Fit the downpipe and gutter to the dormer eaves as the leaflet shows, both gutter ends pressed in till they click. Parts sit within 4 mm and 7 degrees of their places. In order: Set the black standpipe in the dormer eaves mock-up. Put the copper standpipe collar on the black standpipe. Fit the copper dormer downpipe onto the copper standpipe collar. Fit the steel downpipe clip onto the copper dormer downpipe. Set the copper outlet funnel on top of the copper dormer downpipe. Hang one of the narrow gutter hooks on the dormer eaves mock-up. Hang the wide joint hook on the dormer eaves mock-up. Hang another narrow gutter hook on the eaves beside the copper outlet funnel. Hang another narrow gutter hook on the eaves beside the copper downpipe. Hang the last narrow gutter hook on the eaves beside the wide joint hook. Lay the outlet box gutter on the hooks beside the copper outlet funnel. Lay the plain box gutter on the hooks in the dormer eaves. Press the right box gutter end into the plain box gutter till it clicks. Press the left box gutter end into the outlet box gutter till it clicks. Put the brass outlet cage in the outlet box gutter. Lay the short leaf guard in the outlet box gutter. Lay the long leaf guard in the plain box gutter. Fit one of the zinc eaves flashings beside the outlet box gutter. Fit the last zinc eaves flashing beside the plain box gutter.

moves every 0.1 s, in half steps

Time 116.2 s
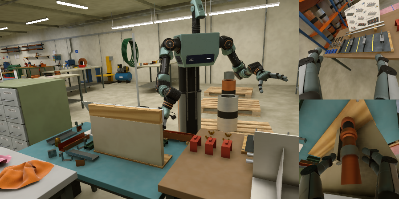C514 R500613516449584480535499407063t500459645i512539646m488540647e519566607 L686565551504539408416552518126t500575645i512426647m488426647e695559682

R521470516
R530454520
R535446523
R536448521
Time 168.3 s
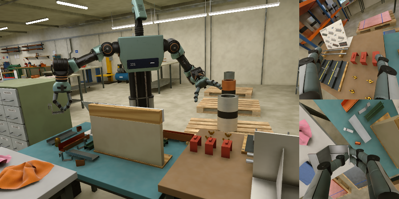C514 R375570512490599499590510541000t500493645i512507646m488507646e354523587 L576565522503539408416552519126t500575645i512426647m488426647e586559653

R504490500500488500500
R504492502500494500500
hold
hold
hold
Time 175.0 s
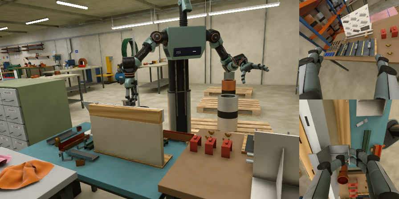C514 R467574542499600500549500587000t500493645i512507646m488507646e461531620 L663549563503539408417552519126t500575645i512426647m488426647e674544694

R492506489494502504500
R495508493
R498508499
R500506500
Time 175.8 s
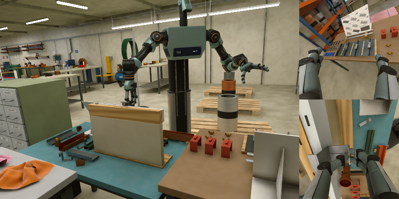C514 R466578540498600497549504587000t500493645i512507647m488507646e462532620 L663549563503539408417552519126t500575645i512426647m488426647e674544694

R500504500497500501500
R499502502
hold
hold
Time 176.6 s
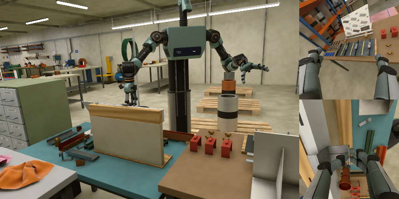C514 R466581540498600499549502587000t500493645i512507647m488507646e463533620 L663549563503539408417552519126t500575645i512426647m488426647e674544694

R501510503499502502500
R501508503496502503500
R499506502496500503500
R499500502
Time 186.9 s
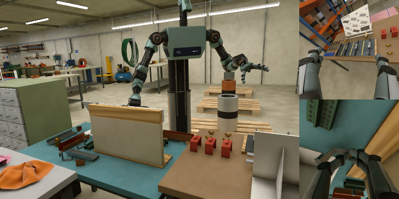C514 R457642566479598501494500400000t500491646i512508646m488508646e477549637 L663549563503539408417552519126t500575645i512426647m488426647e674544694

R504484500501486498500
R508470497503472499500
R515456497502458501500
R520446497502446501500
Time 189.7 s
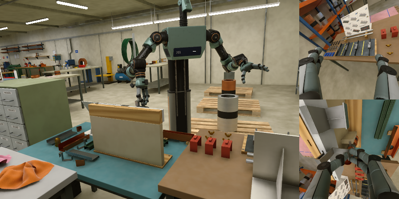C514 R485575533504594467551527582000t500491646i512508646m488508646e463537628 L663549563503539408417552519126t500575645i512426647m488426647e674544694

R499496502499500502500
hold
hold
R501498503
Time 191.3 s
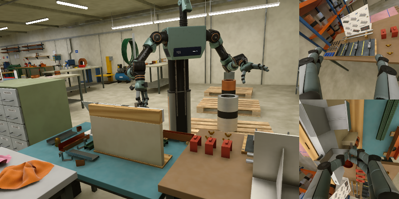C514 R483578531503594466551527581000t500492646i512509646m488509646e465538627 L663549563503539408417552519126t500575645i512426647m488426647e674544694

R501504503
R501502503497500501500
R501498503
hold
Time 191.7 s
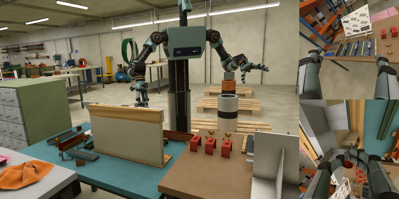C514 R484579531503594465551529581000t500492646i512509646m488509646e465539628 L663549563503539408417552519126t500575645i512426647m488426647e674544694

hold
R499504502503500499500
R499512502506500496500
R501514503505500496500
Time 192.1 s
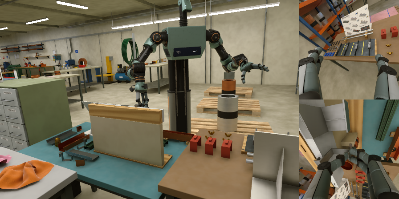C514 R483581531504595468551526582000t500492646i512509646m488509646e466539627 L663549563503539408417552519126t500575645i512426647m488426647e674544694

R501512503
R501512503
R501508503496500503500
hold
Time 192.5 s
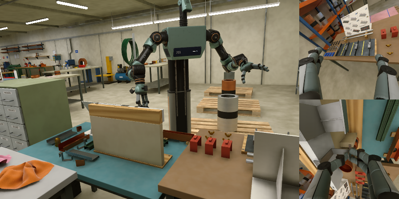C514 R484584531504594467551527582000t500492646i512509646m488509646e466540628 L663549563503539408417552519126t500575645i512426647m488426647e674544694

R501498503497500501500
R499498502
hold
Rt500506497i500496499
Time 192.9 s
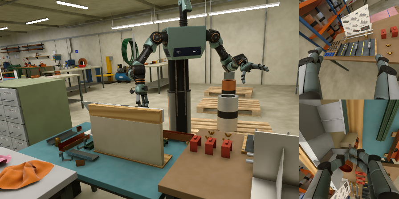C514 R484584531504594466551527581000t500492646i512509647m488509647e466540628 L663549563503539408417552519126t500575645i512426647m488426647e674544694

R501498503t500502499i500499500m500499500
Rt500499500i500501500m500501500
Rt500498500i500502500m500502500
Rt500497500i500504500m500504500
Rt500496500i500505500m500505500
Rt500491500i500507500m500507500
Ri500505500m500505500
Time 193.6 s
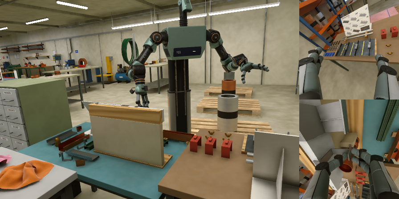C514 R484584531504594466551527581010t500487646i512514647m488514646e466540628 L663549563503539408417552519126t500575645i512426647m488426647e674544694

Rt500495499
hold
R499494502
R499476506
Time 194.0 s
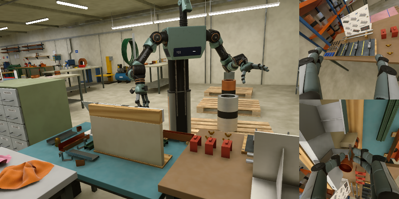C514 R483583531504594466551527581018t500482645i512517647m488517647e466540628 L663549563503539408417552519126t500575645i512426647m488426647e674544694

R500456509
R499454511
R498462508
R499480506
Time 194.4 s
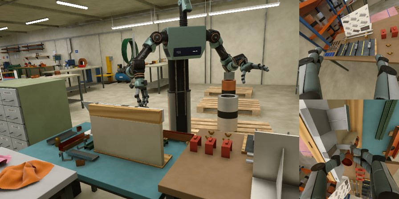C514 R483575532504594466551527581018t500482645i512517647m488517647e462536628 L663549563503539408417552519126t500575645i512426647m488426647e674544694

R501492503
R501498503
hold
hold
R487480503495498497500t500491500i500509500m500509500
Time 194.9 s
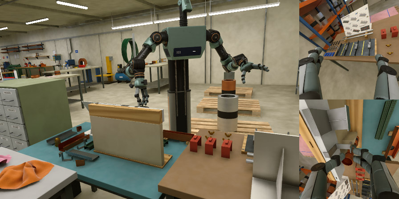C514 R483575533504594466551527581018t500482645i512517647m488517647e462536628 L663549563503539408416552519126t500575645i512426647m488426647e674544694

R475460501489498495500t500490500i500510500m500510500
R466448492487498495500
R464444477487500495500
R471452460490504502500
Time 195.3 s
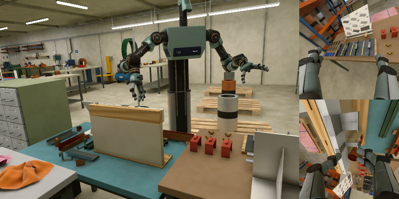C514 R477566530507591459551532580037t500472645i512526647m488526647e451525630 L663549563503539408417552519126t500575645i512426647m488426647e674544694

R482462448493510505500
R494476454497510505500
R498484468500506504500
R500490487
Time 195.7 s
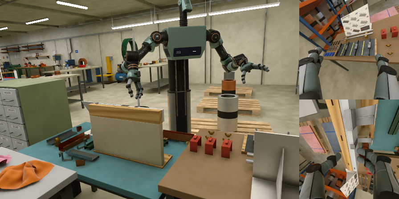C514 R475560520502590456555536576038t500472645i512527647m488527647e458529622 L663550563503539408416551519126t500575645i512426647m488426647e674544693

R500494500499502502500
hold
hold
hold
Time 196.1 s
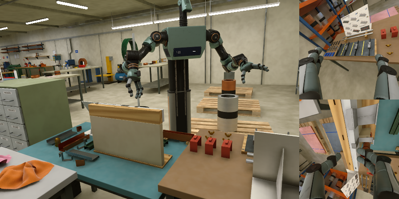C514 R474560520501590456555536575038t500472645i512527647m488527647e459529621 L663549563503539408417552519126t500575645i512426647m488426647e674544694

B503493496
B507480489
B512466482
B515454476
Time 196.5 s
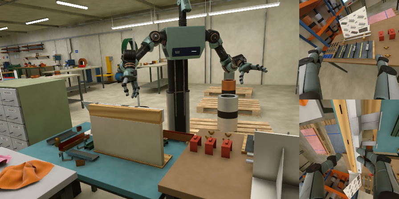C514 R466558520499590456557537574038t500472645i512527647m488527647e451530620 L656550557500539408417551522126t500575645i512426647m488426647e667544687

B518446471
B520442469
B520442469
B518446471
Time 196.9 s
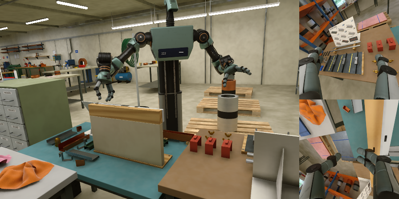C514 R427560516496590456563536568038t500472645i512527647m488527647e424529619 L620549537492539408419552529126t500575645i512426647m488426647e646544666

B515455475
B512467481
B507479488
B503491495
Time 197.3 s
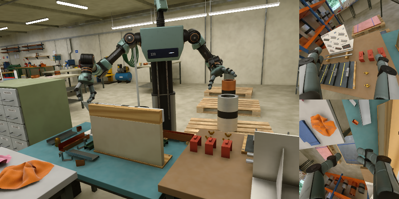C514 R404561517494590457567536565038t500472645i512527647m488527647e407529620 L597549527487539409421552533126t500575645i512426647m488426647e632544655

B506491495
B513482490
B521468483
B527458477
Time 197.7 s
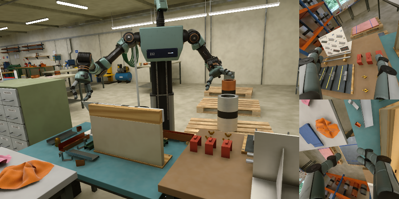C514 R400558518492589456568537563038t500472645i512527647m488527647e399530618 L593550524485538409421551535126t500575645i512426647m488426647e624544647

B533449473
B535445471
B535445471
B532450472
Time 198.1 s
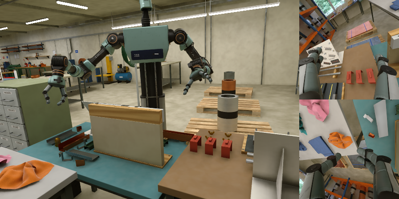C514 R360561512489590458574536557038t500472645i512527647m488527647e374529614 L553550501477539411425552542126t500575645i512426647m488426647e600544625

B528456475
B522465480
B517474486
B509487492
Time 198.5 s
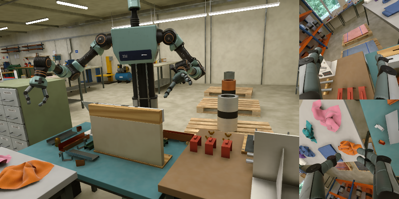C514 R338560513487590458577536553038t500472645i512527647m488527647e356529614 L530549491472539412428552546126t500575645i512426647m488426647e583544610

R508494503
hold
hold
hold
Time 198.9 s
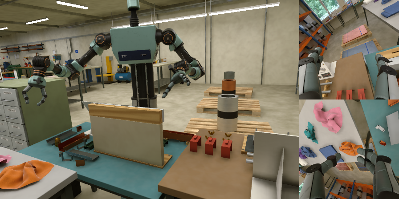C514 R336559514486590458577537552038t500472645i512527647m488527647e354529614 L528549490471539412428552547126t500575645i512426647m488426647e582544609

hold
hold
hold
hold
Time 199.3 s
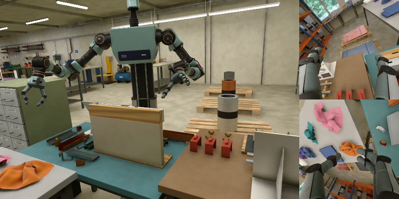C514 R335560513486590458577536552038t500472645i512527647m488527647e355529614 L527549490471539413428552547126t500575645i512426647m488426647e581544609

hold
R509518507500502498500
R511546509501504494500
R516576514501506488500
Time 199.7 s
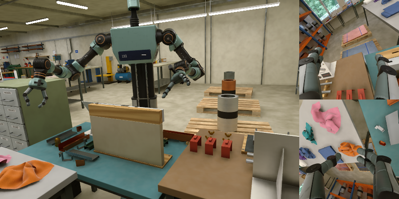C514 R336564514487590459579535551038t500472645i512527647m488527647e356531615 L527549490471539412428552547126t500575645i512426647m488426647e581544609

R522592519502508486500
R525602523500510484500
R527604526500512484500
R529606528498516484500
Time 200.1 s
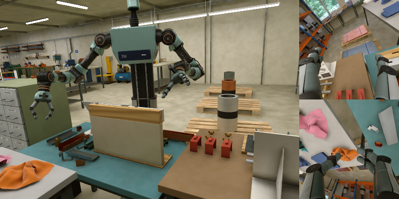C514 R340582518494591460584526547038t500472645i512527647m488527647e361537619 L527549490471539413428552547126t500575645i512426647m488426647e581544609

R531610528496518481500
R531608528494520481500
R531606530494522481500
R530606532494526483500
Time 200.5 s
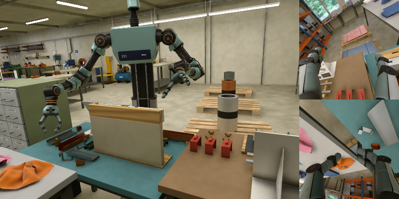C514 R346605523500591458593515534038t500472645i512527647m488527647e368544624 L527549490471539413428552547126t500575645i512426647m488426647e581544609

R532606532492528483500
R531594530492528483500
R529582528492528485500
R522562521493524489500
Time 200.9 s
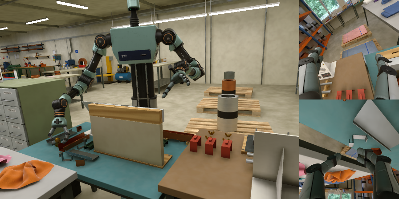C514 R353626529503588453599504515038t500472645i512527647m488527647e377549627 L527549490471539413428552547126t500575645i512426647m488426647e581544609

R514540514495516493500
R507518509497508496500
hold
hold
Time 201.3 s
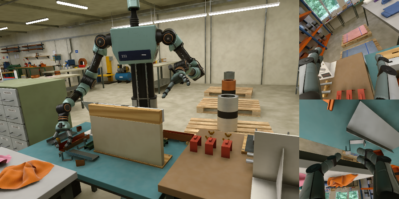C514 R355634531503587450600500505038t500472645i512527647m488527647e380551628 L527549490471539412428552547126t500575645i512426647m488426647e581544609

hold
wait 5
R500498500
hold
hold
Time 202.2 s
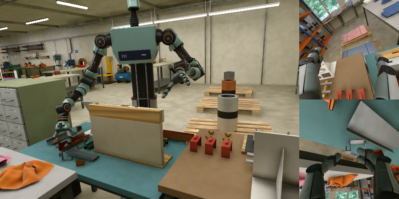C514 R355634531503587450600500505038t500472645i512527647m488527647e380551628 L527549490471539412428552547126t500575645i512426647m488426647e581544609

hold
R497518490500502500500t500504500i500496500m500496500
R495538479
R497544473t500501500i500499500m500499500
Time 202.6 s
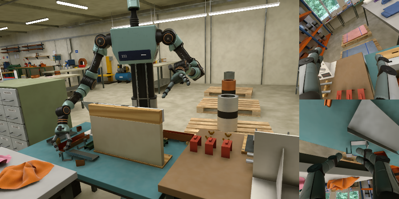C514 R354639528502587450600500504032t500475645i512524647m488524647e381552623 L527549490471539412428552547126t500575645i512426647m488426647e581544609

R499542474t500503499i500497499m500497499
R500536480t500501500i500499500m500499500
R502528486500500502500t500503500i500497500m500497500
R501514494t500505499i500496499m500496499
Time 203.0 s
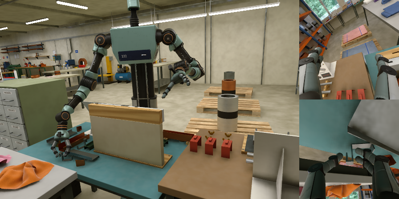C514 R354647524502587450600500504028t500477645i512522646m488522646e384552613 L527550490471539413428552547126t500575645i512426647m488426647e581544609

Rt500505499i500495499m500495499
R500498500t500499501i500501500m500501500
hold
hold
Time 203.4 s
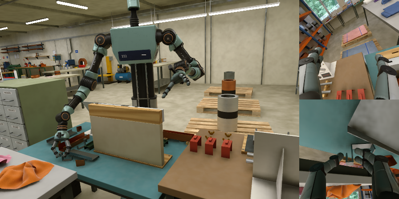C514 R354647524502587450600500504027t500477646i512522646m488522646e384552611 L527549490471539412428552547126t500575645i512426647m488426647e581544609

hold
R500500502
R500500504t500505500i500497501m500497501
Ri500496501m500496501
Rt500505500i500495500
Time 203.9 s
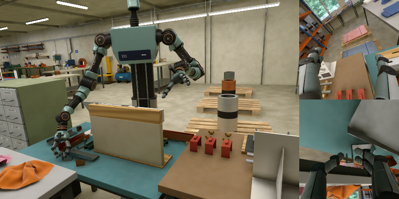C514 R354647524502587450600500504023t500480646i512521647m488521647e384552611 L527549490471539412428552547126t500575645i512426647m488426647e581544609

Rt500505500i500494500m500494500
Rt500505500i500494500m500494500
Rt500505500i500494500m500494500
Rt500503500i500497500m500494500
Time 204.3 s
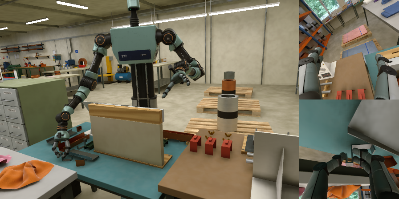C514 R354647524502587450600500504014t500484646i512516647m488516647e384552611 L527549490471539412428552547126t500575645i512426647m488426647e581544609

Rt500503498i500497498m500497498
Rt500507497i500495498m500495498
Rm500495497
R502494500t500508497i500494498
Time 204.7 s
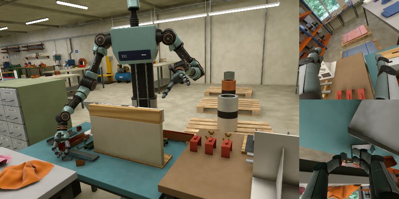C514 R354647524502587450600500504012t500485646i512515647m488515647e384552611 L527549490471539412428552547126t500575645i512426647m488426647e581544609

R502476500
R500456502
R500454502
R500464502
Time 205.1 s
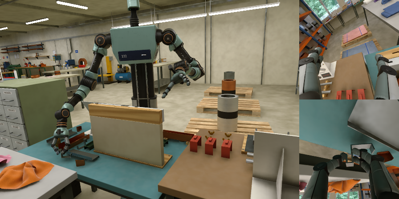C514 R354642524501587450600501504012t500485645i512515647m488515647e383552617 L527549490471539412428552547126t500575645i512426647m488426647e581544609

R500480502
R500490500
hold
hold
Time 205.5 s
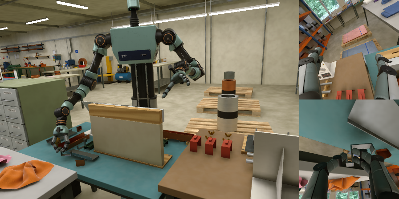C514 R354638524502587450600500504012t500485645i512515647m488515647e382552618 L527549490471539413428552547126t500575645i512426647m488426647e581544609

R500498504502514496500
R499498506505530493500
R501498508507540493500
R505496509509544495500
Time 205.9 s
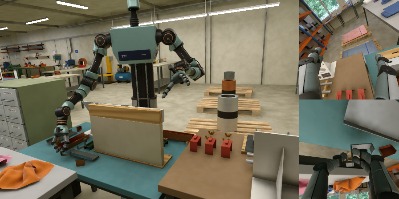C514 R354638525496588453599497486012t500485645i512515647m488515647e384552619 L527549490471539412428552547126t500575645i512426647m488426647e581544609

R506492517504546499500
R505486523500544502500
R507488523496538503500
R506492517494526501500
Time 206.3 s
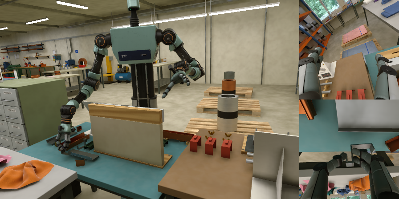C514 R355636528483589457590497457012t500485645i512515647m488515647e388554623 L527549490471539412428552547126t500575645i512426647m488426647e581544609

R503498510494514499500
hold
R500498502
hold
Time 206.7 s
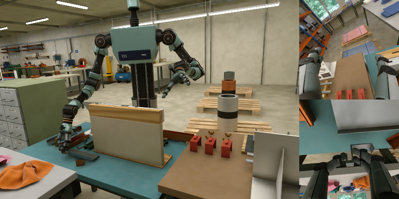C514 R355636529480588456588496452012t500485645i512515647m488515647e388555625 L527549490471539413428552547126t500575645i512426647m488426647e581544609

hold
hold
hold
R500516502500500502500
R500534502
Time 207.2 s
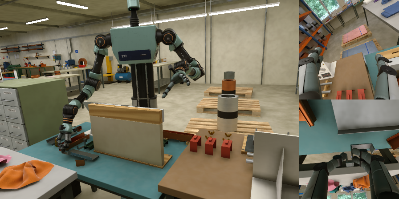C514 R355636529480588456588496452012t500485645i512515647m488515647e389555625 L527549490471539412428552547126t500575645i512426647m488426647e581544609

R502544500502502500500
R500538500
R500528502
R500518502
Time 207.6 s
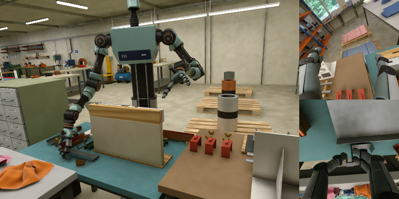C514 R355645529479588457587497451012t500485645i512515647m488515647e391555620 L527550490471539413428552547126t500575645i512426647m488426647e581544609

R502506502
hold
R500498502
hold
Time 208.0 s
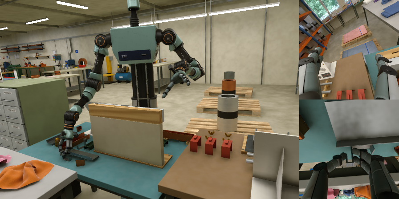C514 R355647529479588457587497451012t500485645i512515647m488515647e391555619 L527549490471539412428552547126t500575645i512426647m488426647e581544609

hold
R500498502t500505498i500496498m500495498
Rt500502500i500498500m500498500
Rt500499500i500501500m500501500
Rt500498500i500502500m500502500
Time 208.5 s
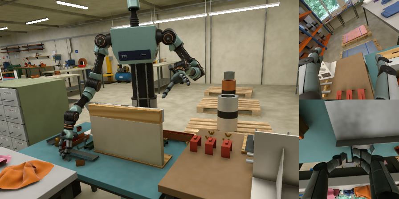C514 R355647529479588457587497451014t500484646i512516647m488516647e391555619 L527549490471539412428552547126t500575645i512426647m488426647e581544609

Rt500497500i500503500m500504500
Rt500496500i500504500m500505500
Rt500494500i500506500m500506500
hold
